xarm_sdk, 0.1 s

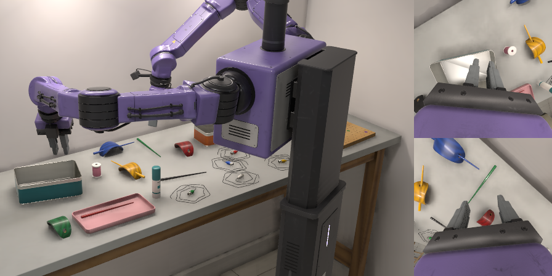R 490 -58 108, 12 4 -99, 42 -91 1, 63. L 560 304 115, 9 -27 -96, -85 -53 7, 21. Base. Camera -653 1452 896, 48 -77 -41, -84 -54 3
right.set_servo_cartesian([489.6, -58.1, 108.2, 179.2, -7.4, 25.2])
right.set_gripper_position(572)
left.set_servo_cartesian([560.1, 304.1, 114.7, 176.1, -16.2, -56.8])
left.set_gripper_position(187)
base.move(0.0, 0.0, 0.0)

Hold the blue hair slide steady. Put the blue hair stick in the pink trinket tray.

right.set_servo_cartesian([507.1, -39.1, 104.8, 177.1, -12.9, 36.5])
left.set_servo_cartesian([563.3, 287.1, 113.5, 175.3, -13.6, -44.2])
base.move(0.1, 0.0, 0.0)
